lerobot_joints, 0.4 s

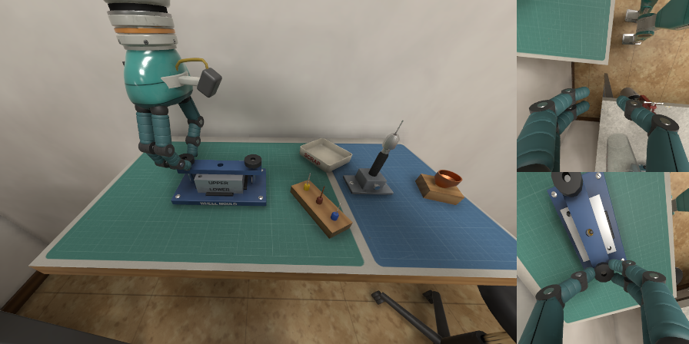R joints 88 8 -69 69 76 -90 -86, 432 123 73, -2 1 -100, -95 30 2, 19, tips 0 -19 145, 12 16 146, -12 19 147. L joints 105 103 -109 137 -89 67 -126, 296 337 131, 0 0 -100, -100 -2 0, 38, tips 0 28 145, 12 -27 147, -12 -27 147. Torso joints 476. Base. Head 0 40. Camera 193 0 238, 76 0 -64, 0 -100 0
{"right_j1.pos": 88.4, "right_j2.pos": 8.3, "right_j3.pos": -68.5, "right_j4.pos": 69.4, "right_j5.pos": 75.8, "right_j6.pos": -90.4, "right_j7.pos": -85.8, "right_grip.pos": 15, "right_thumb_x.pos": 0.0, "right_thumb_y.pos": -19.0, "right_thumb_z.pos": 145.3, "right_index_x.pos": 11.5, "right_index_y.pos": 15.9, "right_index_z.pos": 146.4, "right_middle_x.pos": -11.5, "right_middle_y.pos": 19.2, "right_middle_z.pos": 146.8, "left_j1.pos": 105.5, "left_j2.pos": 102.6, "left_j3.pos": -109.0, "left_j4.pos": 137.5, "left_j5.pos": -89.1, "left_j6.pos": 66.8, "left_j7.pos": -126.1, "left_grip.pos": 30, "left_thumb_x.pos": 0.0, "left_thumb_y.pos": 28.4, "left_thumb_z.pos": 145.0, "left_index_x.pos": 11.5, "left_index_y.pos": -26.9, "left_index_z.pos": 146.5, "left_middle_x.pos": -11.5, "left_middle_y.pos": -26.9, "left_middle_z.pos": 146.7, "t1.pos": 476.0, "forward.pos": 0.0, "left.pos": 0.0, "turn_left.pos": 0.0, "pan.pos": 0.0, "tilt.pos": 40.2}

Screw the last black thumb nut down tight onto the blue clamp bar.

{"right_j1.pos": 86.3, "right_j2.pos": 7.2, "right_j3.pos": -65.2, "right_j4.pos": 69.0, "right_j5.pos": 72.4, "right_j6.pos": -92.8, "right_j7.pos": -33.9, "right_grip.pos": 2, "right_thumb_x.pos": 0.0, "right_thumb_y.pos": 15.0, "right_thumb_z.pos": 125.4, "right_index_x.pos": 11.5, "right_index_y.pos": -9.8, "right_index_z.pos": 133.7, "right_middle_x.pos": -11.5, "right_middle_y.pos": -9.0, "right_middle_z.pos": 133.3, "left_j1.pos": 105.4, "left_j2.pos": 102.6, "left_j3.pos": -109.0, "left_j4.pos": 137.3, "left_j5.pos": -89.1, "left_j6.pos": 66.8, "left_j7.pos": -126.2, "left_grip.pos": 30, "left_thumb_x.pos": 0.0, "left_thumb_y.pos": 28.1, "left_thumb_z.pos": 145.0, "left_index_x.pos": 11.5, "left_index_y.pos": -27.0, "left_index_z.pos": 146.4, "left_middle_x.pos": -11.5, "left_middle_y.pos": -26.9, "left_middle_z.pos": 146.6, "t1.pos": 476.1, "forward.pos": 0.1, "left.pos": 0.1, "turn_left.pos": 0.0, "pan.pos": -0.1, "tilt.pos": 40.1}
